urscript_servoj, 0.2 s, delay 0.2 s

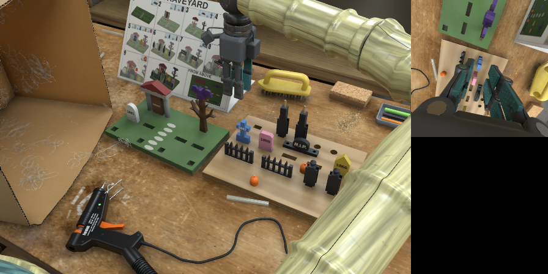R joints 116 43 71 92 -72 -88 -21, 803 -240 194, 0 0 -100, 91 -41 0, 29. Torso joints 587. Base. Camera -54 -280 782, 74 11 -66, 11 -99 -4
servoj([2.0185, 0.7568, 1.2310, 1.5980, -1.2498, -1.5379, -0.3638])
rq_move(189)
set_torso([0.587])
set_base([0.000, 0.000, 0.0000])

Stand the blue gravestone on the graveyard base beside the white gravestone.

servoj([1.9987, 0.7863, 1.2073, 1.6201, -1.2745, -1.5065, -0.3753])
set_base([0.000, 0.000, -0.0002])
